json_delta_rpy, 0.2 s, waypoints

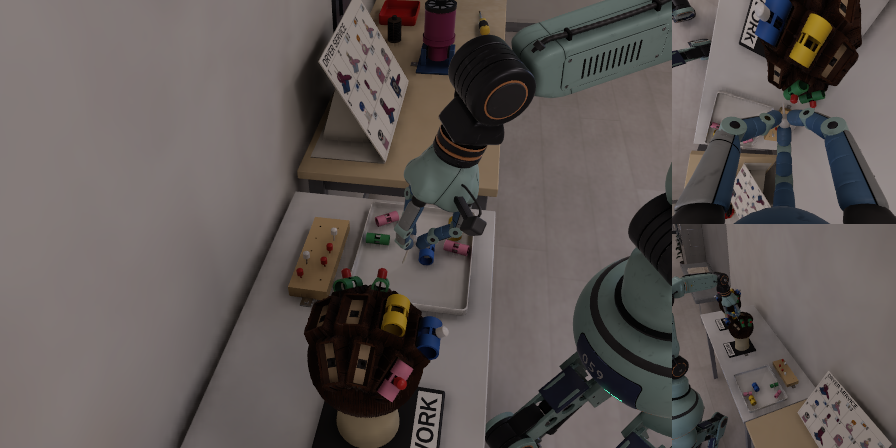R 391 -117 310, 23 -19 -95, 71 -64 30, 8, tips 0 -11 146, 11 6 146, -10 6 145. Base. Camera 738 389 867, -31 -69 -65, -89 46 -5

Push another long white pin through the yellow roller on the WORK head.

{"arm": {"position": {"x": 13.8, "y": 40.8, "z": 17.1}, "rotation": {"roll": -0.9, "pitch": -1.3, "yaw": 1.0}, "grip": 0.00, "thumb": {"thumb_x": 0.0, "thumb_y": 14.4, "thumb_z": -8.0}, "index": {"index_x": -19.0, "index_y": -12.0, "index_z": -13.0}, "middle": {"middle_x": 16.9, "middle_y": -9.2, "middle_z": -11.0}}}
